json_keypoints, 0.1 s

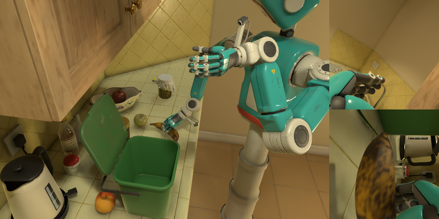R 204 -321 966, 20 -47 -86, 97 24 10, 27, tips 11 11 82, 15 47 82, 3 49 83, -8 49 81, -18 46 72. L 390 31 1501, 72 -70 2, -69 -72 -6, 63, tips 10 8 81, 14 -69 82, 3 -70 83, -8 -70 80, -19 -69 68. Camera 720 407 1716, -46 -67 -58, -83 56 0
{"right": {"points": [179.6, -264.3, 1068.5, 180.9, -326.6, 963.3, 226.8, -315.4, 967.9], "thumb": [11.0, 10.8, 81.9], "index": [15.0, 47.1, 82.3], "middle": [3.0, 49.3, 82.6], "ring": [-8.4, 48.8, 81.1], "little": [-18.0, 46.1, 72.0]}, "left": {"points": [304.4, 114.6, 1498.0, 361.5, 1.1, 1498.3, 419.5, 60.9, 1502.9], "thumb": [9.9, 7.6, 81.3], "index": [13.9, -69.4, 82.1], "middle": [2.6, -69.7, 82.7], "ring": [-8.3, -70.2, 80.2], "little": [-18.6, -68.6, 67.6]}}

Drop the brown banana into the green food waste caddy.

{"right": {"points": [184.7, -259.4, 1096.6, 195.2, -319.6, 992.4, 222.9, -312.9, 995.2], "thumb": [17.8, 56.8, 48.4], "index": [13.0, 19.1, 69.3], "middle": [2.7, 32.8, 76.0], "ring": [-7.4, 37.8, 78.1], "little": [-18.0, 43.1, 72.0]}, "left": {"points": [304.8, 115.2, 1497.7, 362.0, 1.8, 1498.1, 419.9, 61.6, 1502.6]}}
